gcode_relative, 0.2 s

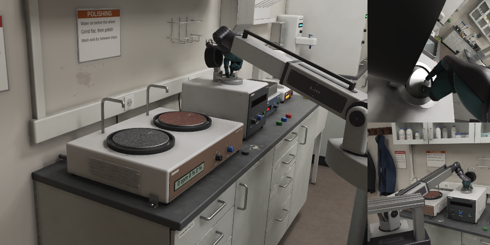R 282 -736 277, -1 1 -100, -82 -57 0, 1, tips 15 30 122, 16 59 122, 7 33 70, -8 29 64, -17 31 56. Camera 1040 1169 661, -25 -92 -30, -97 26 3

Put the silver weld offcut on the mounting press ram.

G91 G1 X0.1 Y-0.2 Z0.8 A0.0 B0.0 C0.0 S0.0
M100 (thumb) -1.2 -13.9 4.4
M100 (index) -1.6 10.4 3.1
M100 (ring) 0.1 -0.1 0.9
